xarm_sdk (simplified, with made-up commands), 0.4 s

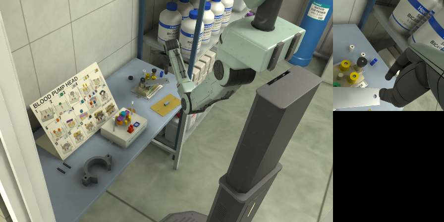R 680 -298 162, 0 0 -100, 65 -76 0, 11, tips 20 35 148, 21 78 150, 8 53 89, -13 48 79. Base. Camera -391 809 1257, 50 -54 -68, -66 -74 10
arm.set_servo_cartesian([679.7, -297.5, 161.9, -179.9, 0.1, 40.5])
arm.set_gripper_position(82)
arm.move_thumb(19.7, 35.0, 148.2)
arm.move_index(20.9, 77.7, 149.7)
arm.move_middle(8.4, 52.8, 89.0)
arm.move_ring(-13.4, 48.1, 79.3)
base.move(0.0, 0.0, 0.0)

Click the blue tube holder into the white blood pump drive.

arm.set_servo_cartesian([710.0, -359.6, 120.1, -180.0, -0.1, 29.6])
arm.set_gripper_position(84)
arm.move_thumb(19.8, 34.9, 148.2)
arm.move_index(20.8, 77.5, 149.7)
arm.move_middle(8.3, 52.9, 89.2)
arm.move_ring(-13.4, 48.7, 79.0)
